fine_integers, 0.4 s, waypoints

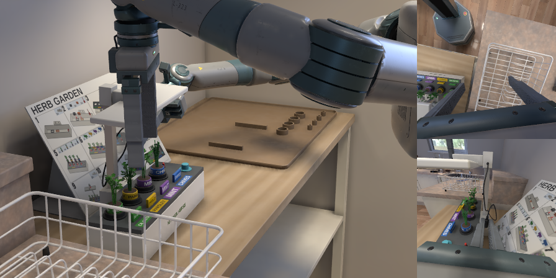R 731 -111 159, 30 88 -36, 94 -34 -6, 12. L 624 399 332, 0 0 -100, 0 100 0, 128. Base. Camera 440 1409 697, 7 -94 -33, -100 -7 -2
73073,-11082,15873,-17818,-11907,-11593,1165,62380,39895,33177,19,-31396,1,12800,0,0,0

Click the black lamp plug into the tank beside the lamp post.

74252,-6487,13373,-15999,-12071,-12764,649,62391,39967,33146,20,-31404,-6,12800,0,11,2
